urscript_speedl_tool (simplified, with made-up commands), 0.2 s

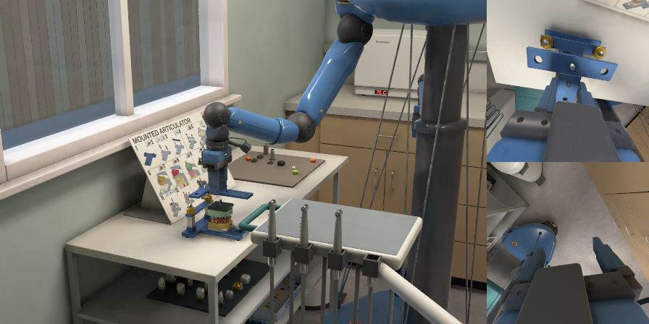R 771 680 2658, 0 100 0, 82 0 57, 94. L -80 620 1781, 0 100 0, 43 0 90, 40. Base. Camera 1563, 0 29 96, 100 1 0

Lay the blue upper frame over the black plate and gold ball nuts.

right: speedl(in_tool([0.000, 0.000, 0.000, 0.00, 0.00, 0.00]), a=5)
right: rq_move(0)
left: speedl(in_tool([0.034, -0.001, 0.011, 0.00, 0.00, 0.00]), a=5)
left: rq_move(172)
set_base([0.000, 0.000, 0.00])
